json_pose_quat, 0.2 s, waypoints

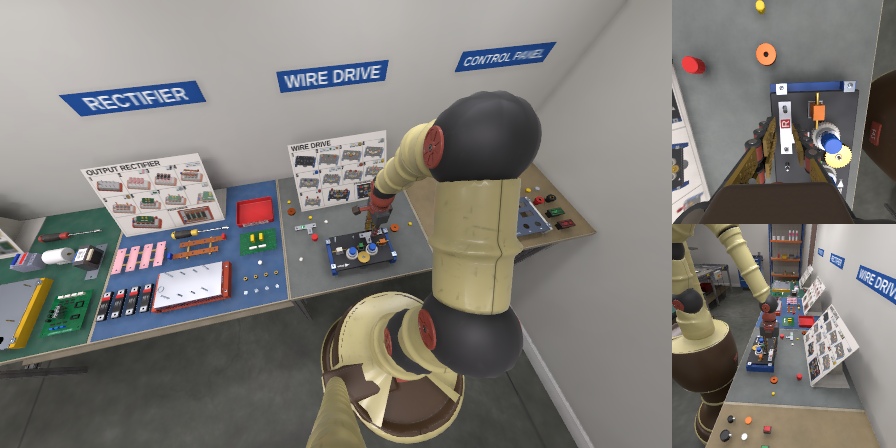R 440 -69 933, 1 0 -100, -100 1 -1, 26. Base. Camera 43 175 1730, 50 -12 -86, -23 -97 0
{"arm": {"position": [0.440, -0.069, 0.933], "rotation": [0.003, -0.704, 0.710, -0.002], "gripper": 0.026}, "base": [0.000, 0.000, 0.000]}

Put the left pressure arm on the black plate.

{"arm": {"position": [0.455, -0.033, 0.946], "rotation": [0.003, -0.704, 0.711, -0.001]}}
